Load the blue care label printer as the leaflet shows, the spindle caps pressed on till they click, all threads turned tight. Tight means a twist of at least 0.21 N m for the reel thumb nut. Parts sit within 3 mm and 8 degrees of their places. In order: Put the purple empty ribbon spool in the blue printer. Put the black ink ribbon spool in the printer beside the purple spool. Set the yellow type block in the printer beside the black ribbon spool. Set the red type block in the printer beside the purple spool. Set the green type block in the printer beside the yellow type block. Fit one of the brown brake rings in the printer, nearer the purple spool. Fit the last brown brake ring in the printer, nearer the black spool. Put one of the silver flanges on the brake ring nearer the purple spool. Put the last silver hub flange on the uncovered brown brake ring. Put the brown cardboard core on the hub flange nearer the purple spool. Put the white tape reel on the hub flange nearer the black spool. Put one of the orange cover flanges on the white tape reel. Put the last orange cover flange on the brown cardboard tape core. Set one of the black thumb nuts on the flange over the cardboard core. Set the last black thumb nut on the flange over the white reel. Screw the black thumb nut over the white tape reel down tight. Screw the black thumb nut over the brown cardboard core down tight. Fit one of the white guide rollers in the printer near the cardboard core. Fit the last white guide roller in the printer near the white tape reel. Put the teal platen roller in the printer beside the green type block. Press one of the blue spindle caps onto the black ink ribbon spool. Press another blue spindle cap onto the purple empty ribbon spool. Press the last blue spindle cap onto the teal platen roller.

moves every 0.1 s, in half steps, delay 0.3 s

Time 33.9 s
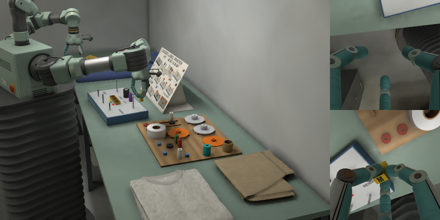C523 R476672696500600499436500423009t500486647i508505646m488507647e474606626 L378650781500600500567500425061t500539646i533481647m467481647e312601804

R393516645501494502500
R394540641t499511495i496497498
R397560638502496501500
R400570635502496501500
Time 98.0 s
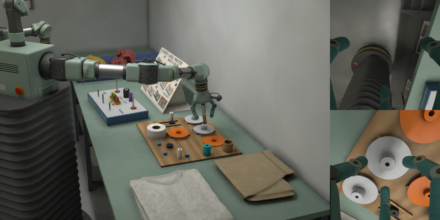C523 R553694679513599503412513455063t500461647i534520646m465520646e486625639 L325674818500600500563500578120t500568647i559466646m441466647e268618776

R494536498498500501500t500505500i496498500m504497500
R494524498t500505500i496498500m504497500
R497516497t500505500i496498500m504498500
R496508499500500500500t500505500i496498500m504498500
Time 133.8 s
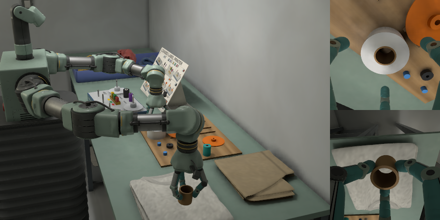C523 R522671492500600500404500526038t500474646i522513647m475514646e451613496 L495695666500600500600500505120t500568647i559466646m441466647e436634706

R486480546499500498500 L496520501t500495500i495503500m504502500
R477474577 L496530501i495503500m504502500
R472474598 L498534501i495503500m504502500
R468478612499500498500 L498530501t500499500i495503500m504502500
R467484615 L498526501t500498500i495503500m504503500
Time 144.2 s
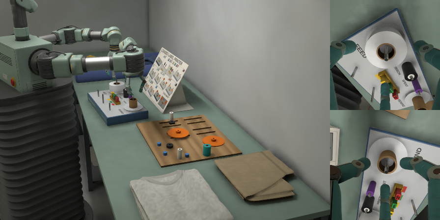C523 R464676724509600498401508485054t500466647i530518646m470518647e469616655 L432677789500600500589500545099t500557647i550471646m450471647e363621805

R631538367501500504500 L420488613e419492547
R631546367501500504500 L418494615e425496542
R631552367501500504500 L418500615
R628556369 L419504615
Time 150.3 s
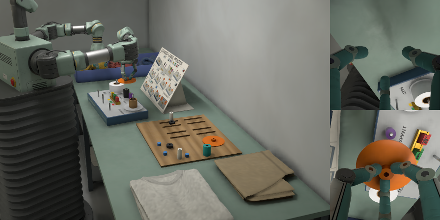C523 R450671766500600499401500485018t500486646i516510646m485509646e458613696 L400676837500600500589500545061t500539646i533481646m467481646e330619821

R457512551
R479508525
hold
hold
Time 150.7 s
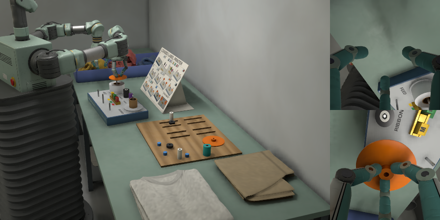C523 R435674785500600499401500485018t500486646i516510646m485509646e445615715 L400676837500600500589500545061t500539646i533481646m467481646e330619822

hold
hold
hold
hold
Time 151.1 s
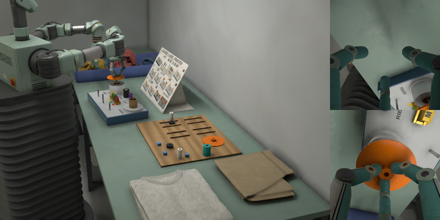C523 R433675788500600499401500485018t500486646i516510646m485509646e442616718 L400676837500600500589500545061t500539646i533481646m467481646e330619821

R500496494 L499496496
L502496494
hold
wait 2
R505500495
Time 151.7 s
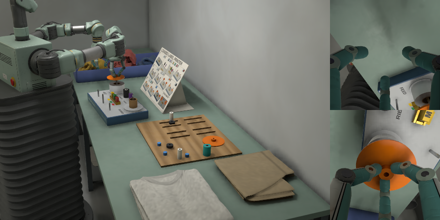C523 R433675788500600499401500485018t500486646i516510646m485509646e442616718 L400676837500600500589500545061t500539646i533481646m467481646e330619821

R508502494502500501500
R510504494
R505504495t500513494i484490491m517489490
R501508496
R499510496
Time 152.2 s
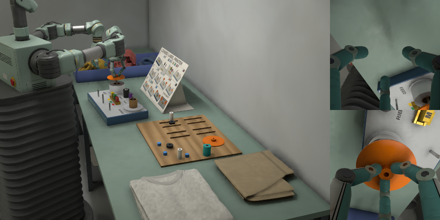C523 R433675788500600499401500485018t500486646i516510646m485509646e442616718 L400676837500600500589500545061t500539646i533481646m467481646e331619821

R499514496
R499514496
hold
hold
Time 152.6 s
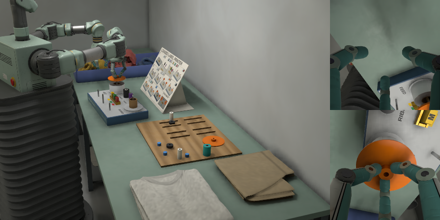C523 R434677788500600500401500485018t500485646i516509646m485509646e443617717 L400676837500600500589500545061t500539646i533481646m467481646e331619821

hold
hold
R499516496
R499530496
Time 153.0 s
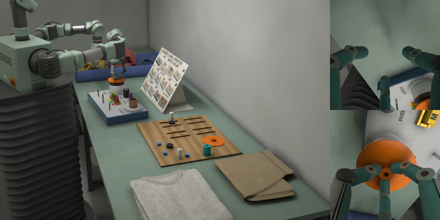C523 R434679788500600500401500485018t500485646i516509646m485509646e443618717 L400676837500600500589500545061t500539646i533481646m467481646e331619821

R499536496
R501524498
hold
R501504496
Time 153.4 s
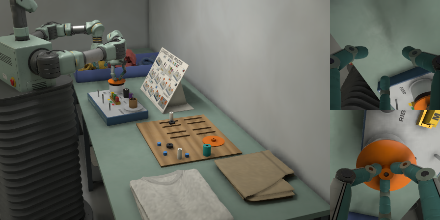C523 R434681788500600500401500485018t500485646i516509646m485509646e443620717 L400676837500600500589500545061t500539646i533481646m467481646e331619821

hold
hold
hold
R501500496t500510495i487493493m513491493
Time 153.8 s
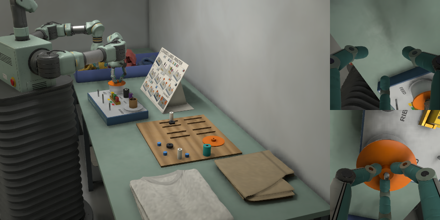C523 R434684788500600500401500485018t500485646i516509646m485509646e443622718 L400676837500600500589500545061t500539646i533481646m467481646e331619821

R501498496t500503499i496498498m504497498
R499490496t500499500i501500500m499500500
R499478496t500498500i502501500m498501500
R499458496t500497500i503501500m498501500
R503442490t500496500i503502500m497502500
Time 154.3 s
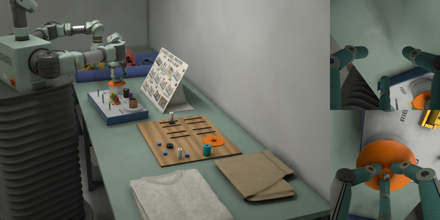C523 R434684788500600500401500485019t500485646i516510646m484509646e443622717 L400676837500600500589500545061t500539646i533481646m467481646e331619821

R521440462500502500500t500486500i510506500m490506500
R543448425t500483500i512507500m488507500
R568464384501504498500i509505500e581484398
R586474355501506498500m495503500e593496370
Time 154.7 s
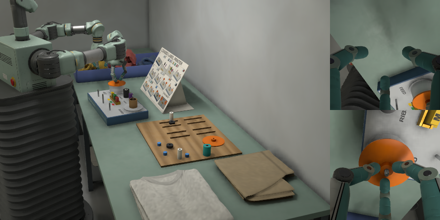C523 R434680788500600500401500485025t500482647i519511646m481511647e443619717 L400676837500600500589500545061t500539646i533481646m467481646e331619821

R597484340e590498350
R598486334500506500500e579498343
R598490334498506499500
R598492334498506499500
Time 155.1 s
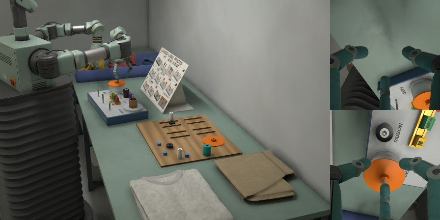C523 R441674777501600500401501486052t500466647i529517646m471517647e454615704 L400676837500600500589500545061t500539646i533481646m467481646e331619821

R600492334498506499500
R600494334
R598498334498506499500
R598504334
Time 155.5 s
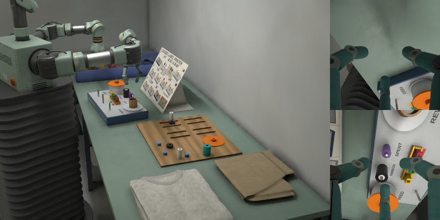C523 R458672749501600501400501490054t500465647i530518646m470517647e466614679 L400676836500600500589500545061t500539646i533481646m466481646e331619821

R598514334498506499500
R598520336501506498500
R597526338501506498500
R597530338501506498500
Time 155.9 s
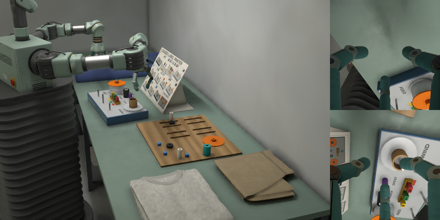C523 R472671727502600500400502493054t500465647i530518646m470517647e469614653 L400676836500600500589500545061t500539646i533481646m466481646e331619821

R597532338499506498500
R597532338499506498500
R597532338499506498500
R597532338
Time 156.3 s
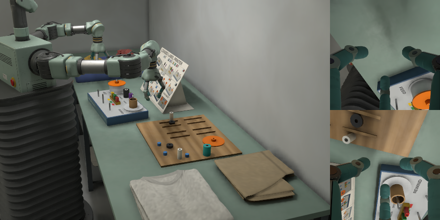C523 R488675702502600501400502496054t500465647i530518646m470517647e467616631 L400676836500600500589500545061t500539646i533481646m466481646e331619821

R595534337499506498500
R595536339
R595536339499506498500
R594538343499506498500
